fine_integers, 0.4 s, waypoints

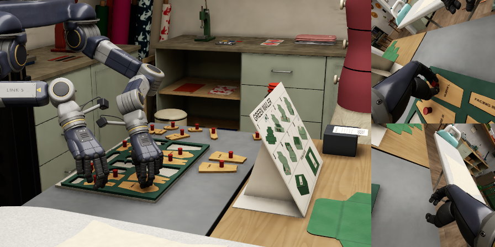R 462 -379 112, 0 0 -100, 87 -50 0, 30, tips 15 24 124, 24 69 125, 6 69 125, -10 40 66, -22 39 60. L 499 -181 35, -2 1 -100, -77 64 2, 10, tips 15 -33 125, 24 -58 126, 7 -57 125, -10 -41 63, -21 -39 57. Base. Camera 1099 -1389 612, -35 89 -29, 93 36 -1
46164,-37905,11174,-27181,-15713,23,3027,1516,2370,12404,2372,6911,12539,615,6882,12532,-1000,4011,6557,-2164,3926,5960,49936,-18085,3471,13292,-28312,-273,955,1506,-3274,12470,2359,-5754,12581,655,-5705,12542,-972,-4070,6341,-2131,-3917,5734,0,0,0

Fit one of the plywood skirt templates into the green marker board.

46174,-37923,11166,-27187,-15717,26,3037,1533,2377,12406,2368,6905,12541,613,6888,12529,-1005,4002,6531,-2140,3929,5968,50337,-17536,4392,13690,-28199,-231,3084,1497,-2346,12467,2355,-6996,12576,657,-6969,12541,-971,-4071,6519,-2117,-3920,5789,-2,2,0
